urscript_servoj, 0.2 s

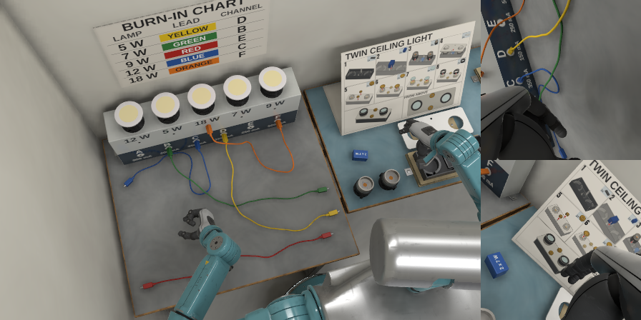R joints 24 33 -8 132 29 -105 27, 443 -271 154, -8 0 -100, 100 0 -8, 96, tips 15 -12 123, 21 106 124, 4 106 125. L joints -2 64 -20 129 1 -70 2, 416 426 74, 23 76 -61, -85 46 25, 19, tips 16 -23 124, 15 -70 125, 6 -44 74. Torso joints 280. Base. Camera 63 342 1445, 35 -9 -93, -27 -96 -1
servoj([0.4178, 0.5694, -0.1333, 2.2957, 0.5132, -1.8350, 0.4784]) # right
rq_move(0) # right
set_thumb([0.015, -0.012, 0.123]) # right
set_index([0.021, 0.106, 0.124]) # right
set_middle([0.004, 0.106, 0.125]) # right
servoj([-0.0357, 1.1101, -0.3461, 2.2547, 0.0120, -1.2232, 0.0423]) # left
rq_move(205) # left
set_thumb([0.016, -0.023, 0.124]) # left
set_index([0.015, -0.070, 0.125]) # left
set_middle([0.006, -0.044, 0.074]) # left
set_torso([0.280])
set_base([0.000, 0.000, 0.0000])

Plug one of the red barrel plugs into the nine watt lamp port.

servoj([0.4166, 0.5694, -0.1353, 2.2951, 0.5106, -1.8339, 0.4782]) # right
servoj([-0.3009, 1.2089, -0.1283, 2.2216, -0.0055, -1.1199, 0.2720]) # left
set_thumb([0.015, -0.023, 0.124]) # left
set_middle([0.006, -0.043, 0.075]) # left
set_base([0.000, 0.000, 0.0002])
